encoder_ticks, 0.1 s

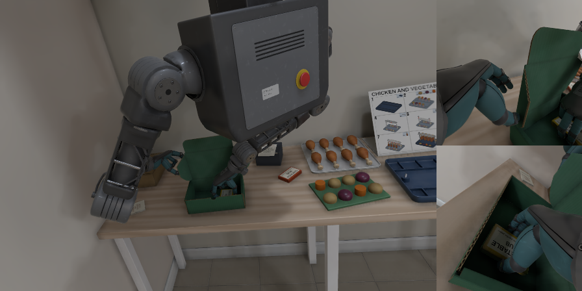R joints 25 34 -89 109 -1 -48 47, 274 16 17, 0 0 -100, 66 75 0, 53, tips 14 10 124, 24 79 125, 6 78 125, -10 43 55. L joints 12 33 -29 86 104 -64 -47, 434 105 144, -35 -59 -73, -56 75 -34, 50, tips 13 -15 124, 24 -81 125, 6 -80 125, -10 -40 66. Torso joints 626. Base. Camera -523 441 680, 79 -44 -42, -55 -82 -18
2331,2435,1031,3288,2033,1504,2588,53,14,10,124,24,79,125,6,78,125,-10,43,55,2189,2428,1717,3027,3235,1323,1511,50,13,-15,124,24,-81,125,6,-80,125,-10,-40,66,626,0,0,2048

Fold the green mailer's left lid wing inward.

2326,2432,1029,3275,2027,1509,2591,38,17,44,117,23,65,123,5,64,121,-11,42,56,2160,2439,1714,3081,3223,1346,1539,55,17,-11,124,24,-81,126,6,-81,125,-10,-41,66,625,0,0,2048
